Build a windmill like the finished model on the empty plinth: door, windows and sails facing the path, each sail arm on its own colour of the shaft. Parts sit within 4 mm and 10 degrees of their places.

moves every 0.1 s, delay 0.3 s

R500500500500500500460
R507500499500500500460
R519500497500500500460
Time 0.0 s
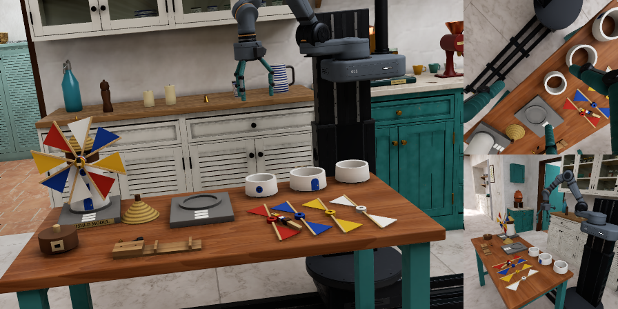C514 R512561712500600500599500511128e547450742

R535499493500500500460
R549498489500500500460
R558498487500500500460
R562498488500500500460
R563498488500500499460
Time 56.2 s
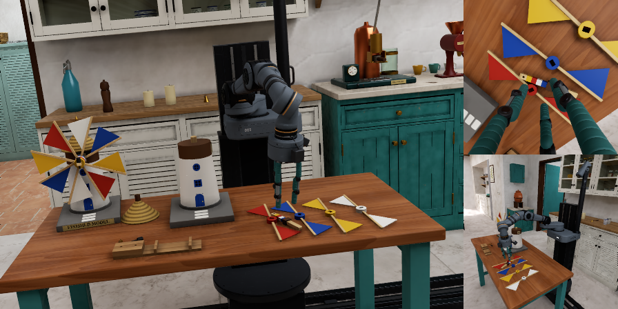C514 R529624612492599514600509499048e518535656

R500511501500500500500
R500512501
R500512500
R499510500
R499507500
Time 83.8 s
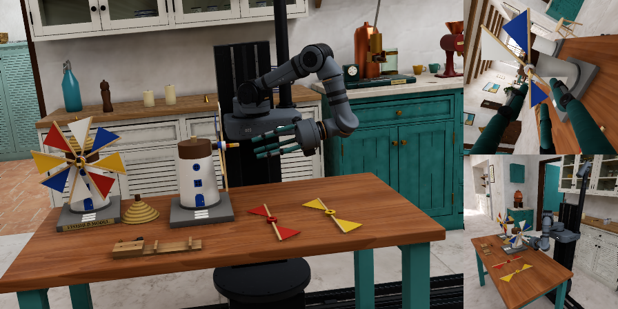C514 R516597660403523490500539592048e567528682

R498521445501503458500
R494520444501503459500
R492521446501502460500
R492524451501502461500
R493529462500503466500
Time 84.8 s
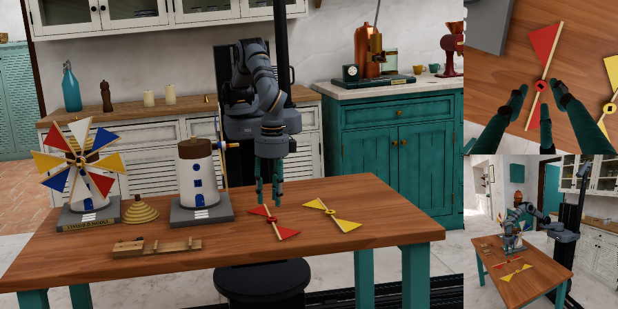C514 R519626616495600501541501591048e513518664

hold
hold
R499506500500500499496
R499512500499501499500
R499514499
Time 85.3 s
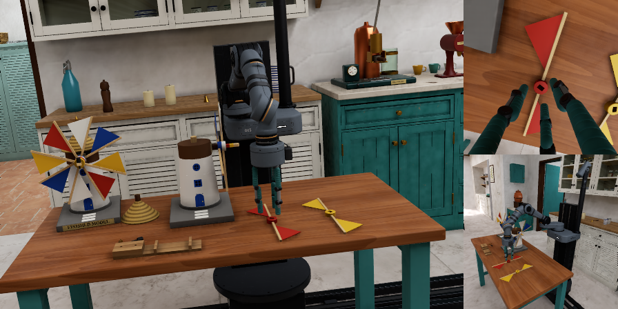C514 R519631615499600500541500591048e510522662

R500513500500500500500
R500510500
R500508500
R500506500
R500504500
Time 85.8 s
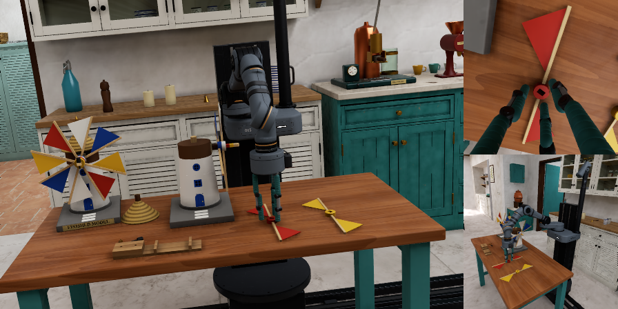C514 R519637615500600500541500591044e509525660

hold
hold
R500500500500500500481
hold
hold
hold
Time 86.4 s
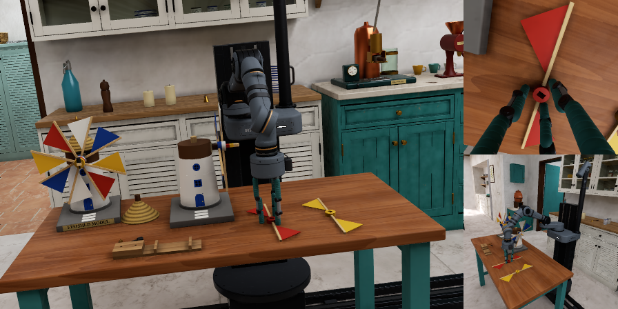C514 R519639615500600500541500591044e509527659

hold
hold
hold
R500500500500500500494
hold
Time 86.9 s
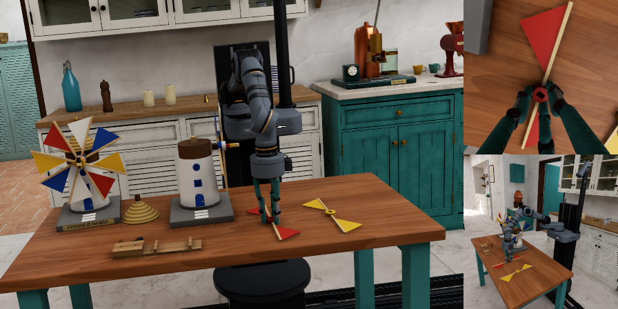C514 R519639615500600500541500591030e509527659

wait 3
R500490500
R500479502500501502500
R498471508499506509500
R498469514498512517500e523478517
R498469518496517523500
R495471521493520527500
R495471524490520530500
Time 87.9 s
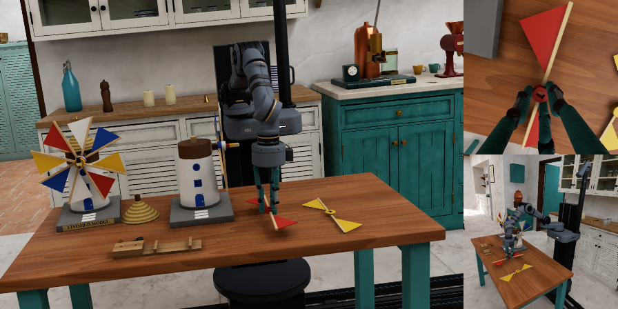C514 R518630617492600498547505588030e511521662

R495470526487521532500
R495470529484520533500
R496472531481519533500
R496475533479517532500
R496477535478514532500
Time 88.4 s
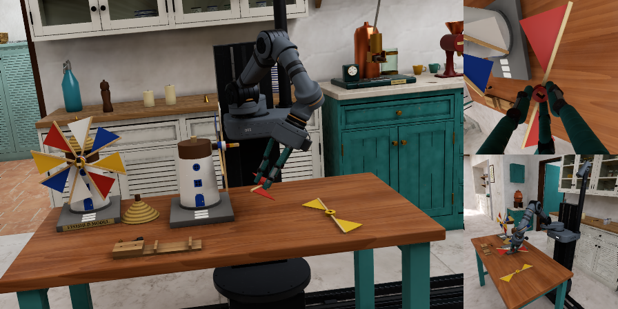C514 R515614630443582493562549561030e531514672

R496478536476512532500
R497477536475509531500
R497478535476506529500
R496480533479504525500
R493484526486502517500
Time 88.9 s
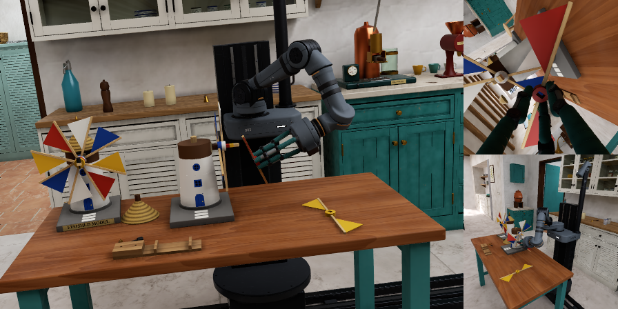C514 R513600649406533489531594515030e556524677

R491489518494501508500
R493495510498501503500
hold
hold
hold
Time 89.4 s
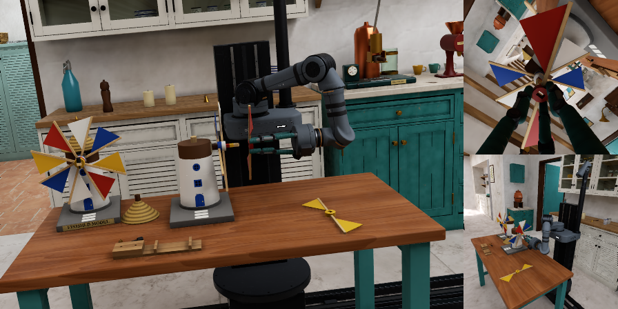C514 R509592662401499488500599487030e568536680

R488499499
R478498497499500500500
R481499497
R491500499
R496500500
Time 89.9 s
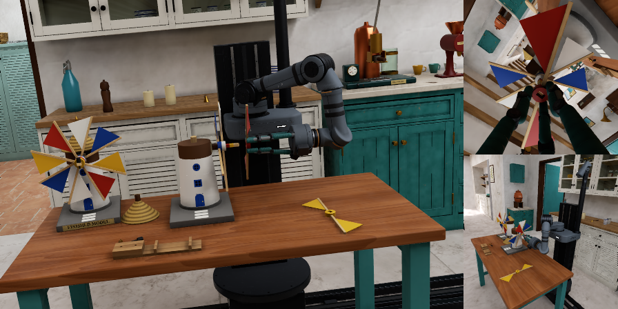C514 R506591662401498489499599486030e567536680

R494500500
R487500499e488499499
R482500498
R479499498
R480499498
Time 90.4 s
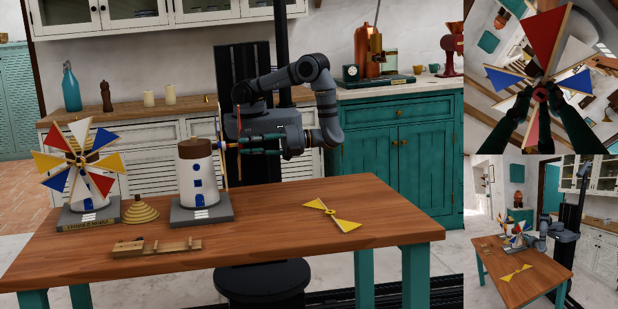C514 R500591661401498489500599485030e563536678

R486500499
R493500499
hold
R500500500
hold
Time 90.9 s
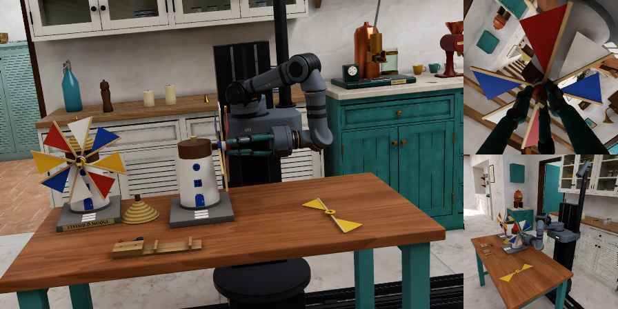C514 R490591660401498489500599485030e555535676

hold
R500500500500500500514
hold
hold
hold
hold
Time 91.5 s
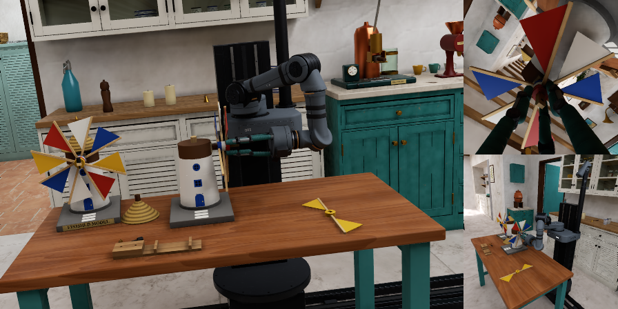C514 R490591660401498489500599485034e555535676

hold
R510500501500500500504
R522500502
R535500503501500498500
R544499505504500495500
R553498506512499487500
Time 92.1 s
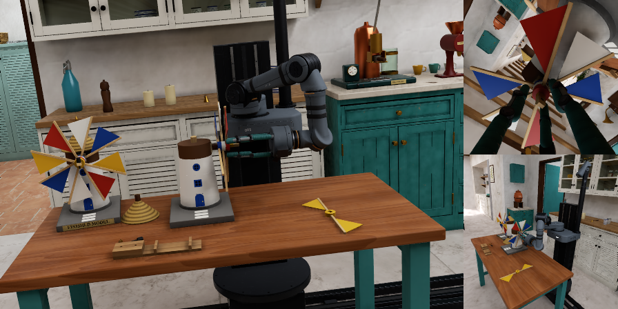C514 R492591660401498489500599485045e556535676

R559498507519498479500
R560498503523496474500
R559501497524493472500
R554508483524490471500
R549515469523488471500
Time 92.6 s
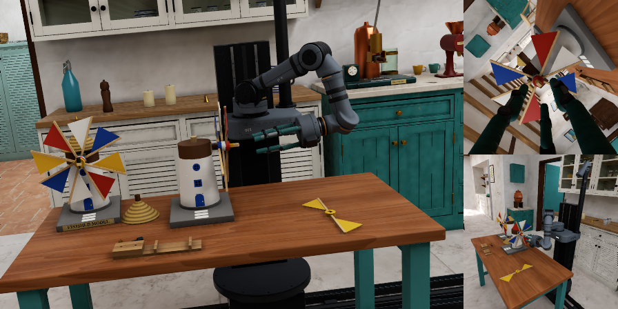C514 R517591664402519489519598503048e567524686

R541522458521486470500
R534527452519483469500
R528531452516481469500
R525535452514479469500
R521539454512478469500
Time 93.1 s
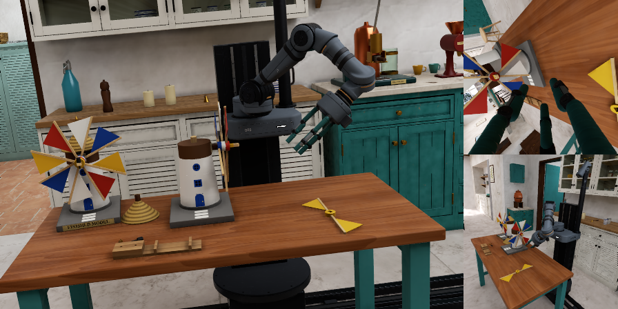C514 R547596653429570493558564550048e560511688

R516543456509478469500
R511544462505481472500
R508541469502486478500
R505533481501492487500
R501524490500497494500
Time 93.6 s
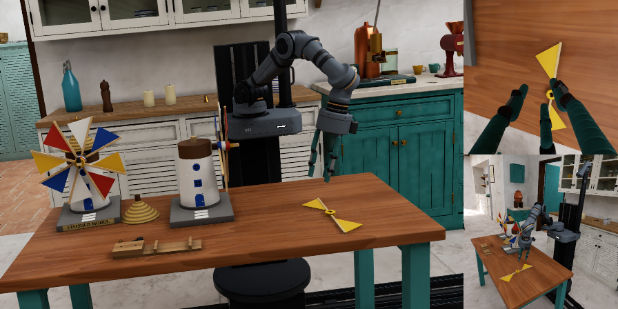C514 R561616629479598499552512585048e545517673

R499513497
hold
R500501500
hold
R500502500500500500496
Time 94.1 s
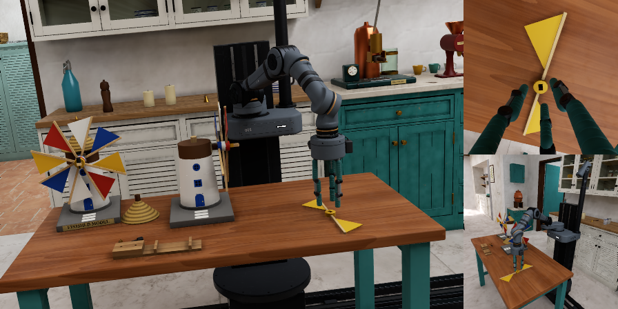C514 R564631620500600501541500591048e539527664

R500506500e498506500
R500511500
R499513499
R500512499
R500510500
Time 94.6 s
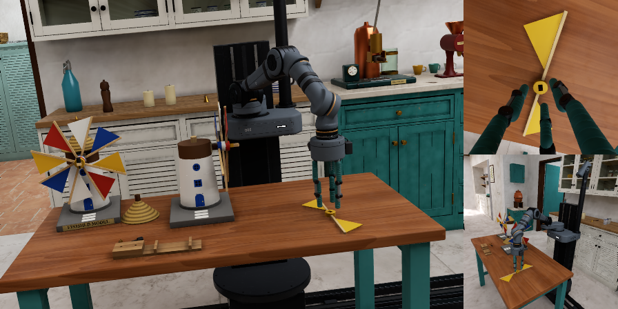C514 R564632620500600500541500591045e538528664

R500508500
R500506500
R500504500
hold
hold
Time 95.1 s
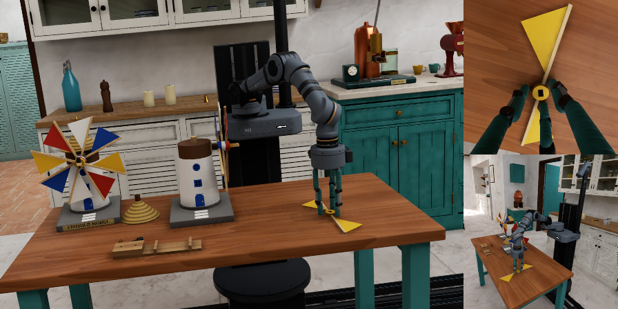C514 R564638620500600500541500591044e539532663

R500500500499500500481
hold
R500500500500500500500
hold
hold
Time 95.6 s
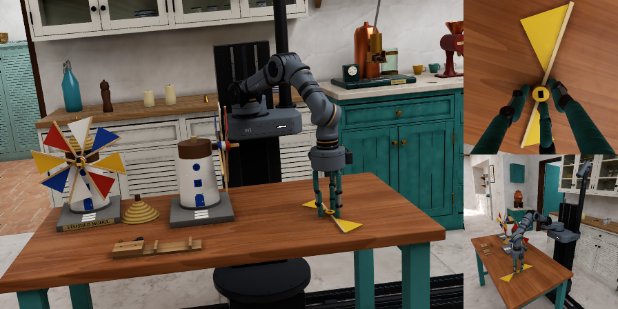C514 R564639620500600499541500591044e539532663

hold
hold
R500500500500500500494
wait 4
R499491501
R497481504500501501500
R489473512499502507500
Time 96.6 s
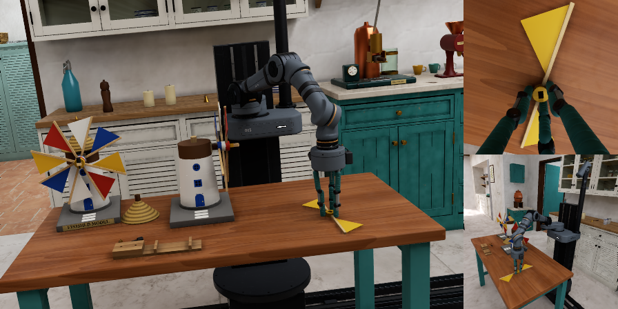C514 R564639620500600499541500591030e539532663

R481470522499503516500
R474466531498506527500
R468463536496509536500
R466460536493509541500
R465459536491508542500
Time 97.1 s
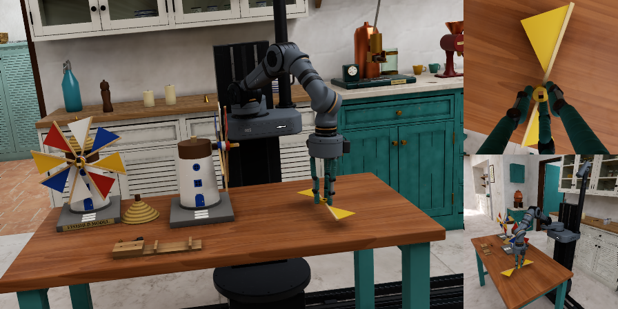C514 R559629625490599498543506590030e540523668

R464458537490508542500
R464459537489507542500
R461463536488506542500
R458468534488505541500
R455477529489503537500
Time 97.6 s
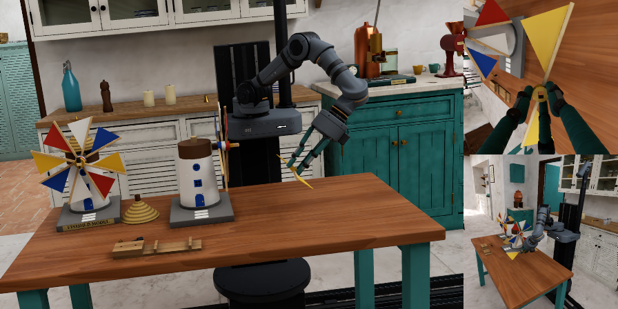C514 R540607644428569491537549579030e559518681

R455486523490501530500
R463493515494501519500
R474497509498501508500
R487499504
hold
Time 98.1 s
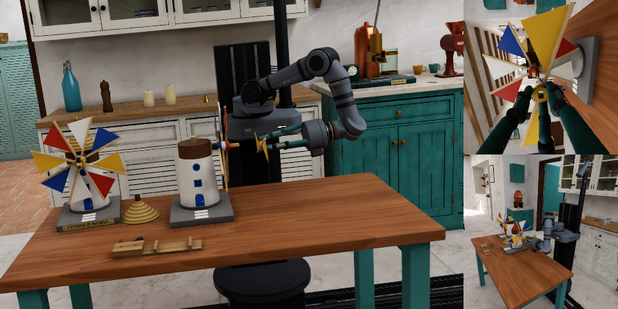C514 R516593660401505488497579562030e572534681

hold
hold
R488499499e490499498
R478499499e483499496
R480500499500500500500
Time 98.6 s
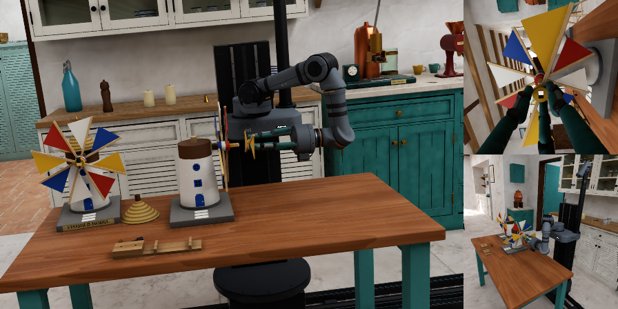C514 R509592662401498489492579560030e570536679

R490500499
R496499499
R495499499
R490500499
R487500500
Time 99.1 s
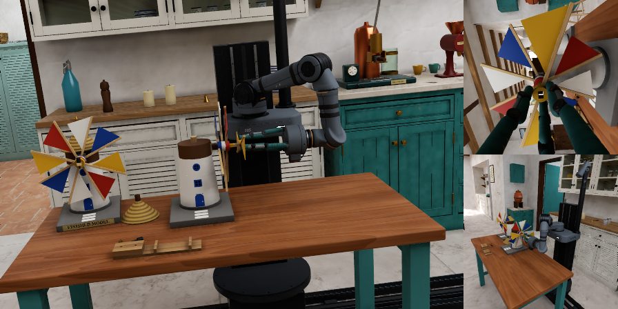C514 R502592662401498489491579560030e565536678

R486500500
R487500499
R491500499
R495500499
R497500500
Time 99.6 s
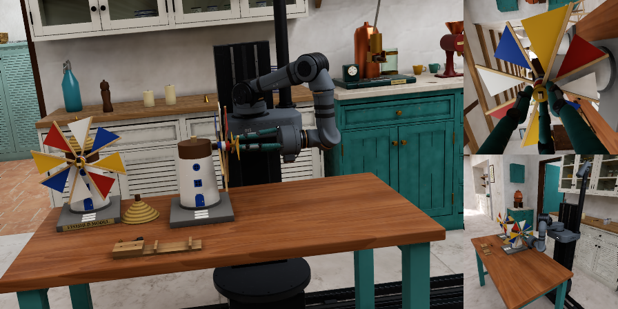C514 R497591661401498489491579560030e561535676

R498500500
hold
hold
R500500500500500500514
hold
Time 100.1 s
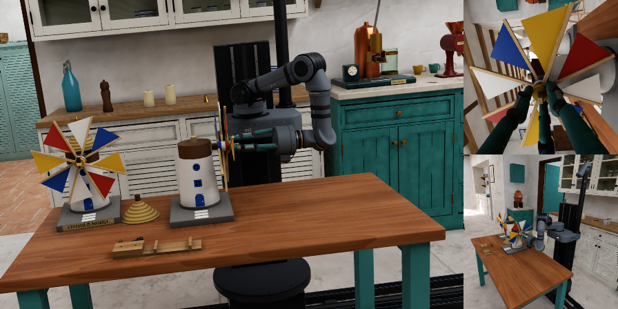C514 R494591661401498489492579560030e559535675

hold
hold
hold
hold
R510500501500500500508
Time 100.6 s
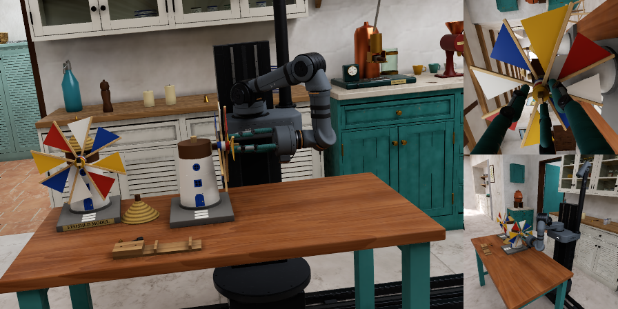C514 R494591661401498489492579560044e559535675

R521501500501500500500
R531502494504500498500
R535503487509499494500
R538504480519498487500
R540506475527495482500
R536507469530492480500
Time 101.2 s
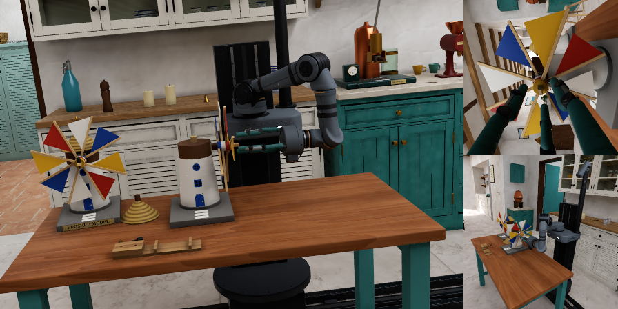C514 R502592660401499489492578562052e564535677

R530507463531490479500
R520507457530487479500
R513508454529484478500
R506508453527481479500
R500507452525479479500
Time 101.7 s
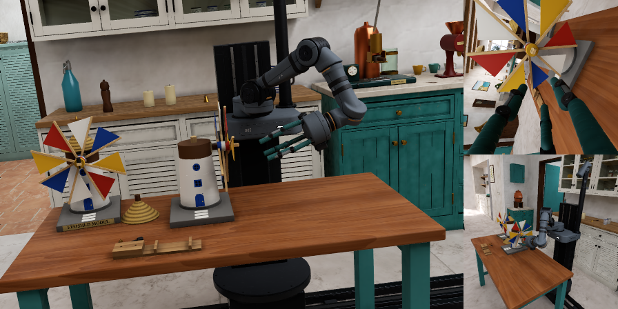C514 R522595646408536488503539592052e563522679

R492507454523478478500
R485507457521476478500
R475506464519474479500
R467505473516473479500
R461503483513473479500
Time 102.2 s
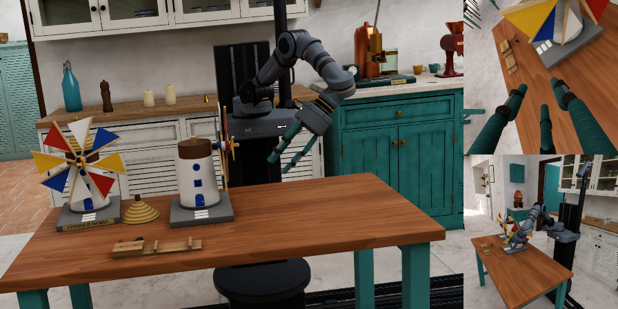C514 R526599621434575489475492596052e546515672

R458501492511474479500
R459501497508477482500
R462501498505482486500
R469501500503489491500
R477501500501495496500
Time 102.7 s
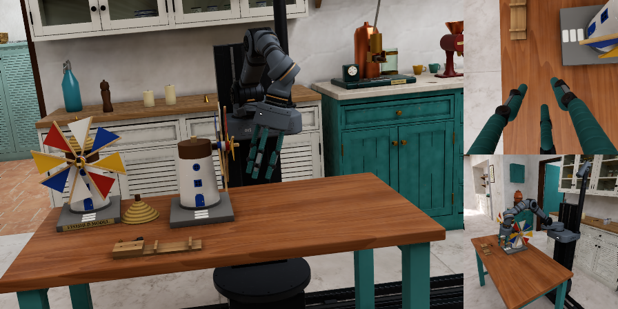C514 R509600607472596492428485567052e518511668

R488500500
R497500500
hold
hold
B500497500
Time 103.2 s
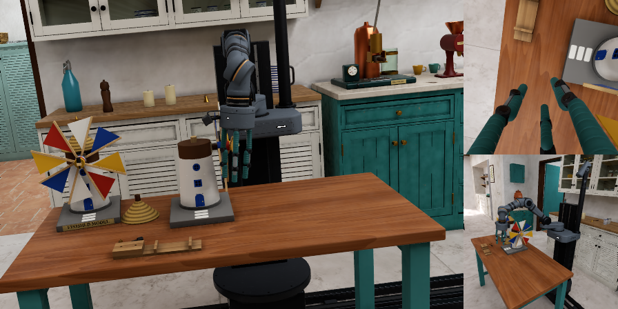C514 R494601606488599493415493551052e502511668

B500488500
B500477500
B500465500
B500455500
B500446501
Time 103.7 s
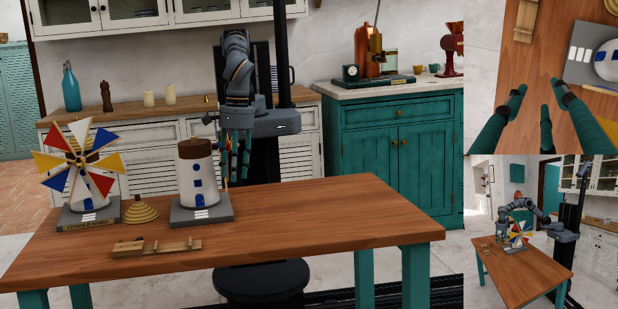C514 R493601606487599493415492552052e500510668

B500441501
B500437500
B500436500
B500438500
B499442500
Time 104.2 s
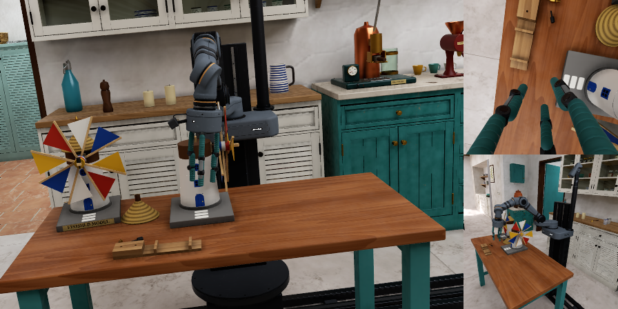C514 R468601603487599493415493552052e475510665

B499448501
B500456501
B500467500
B500478500
B500489500
